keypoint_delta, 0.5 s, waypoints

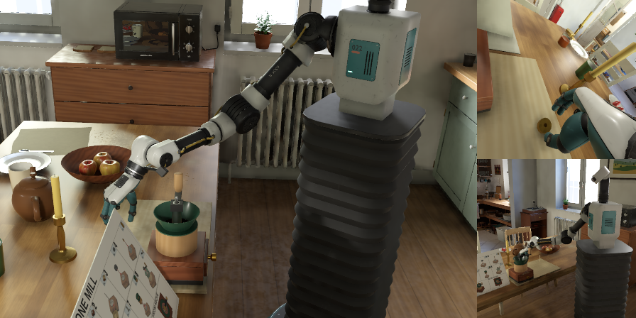R -303 828 1355, 0 100 0, -73 0 -69, 42, tips 15 18 125, 24 76 125, 6 75 126, -10 40 67, -21 39 60. Base. Camera 902, 2 41 91, 100 -4 0

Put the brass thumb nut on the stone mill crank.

R498543502503500501496499496t500500499i500501500m500500500r500500499l500500500 B500500500
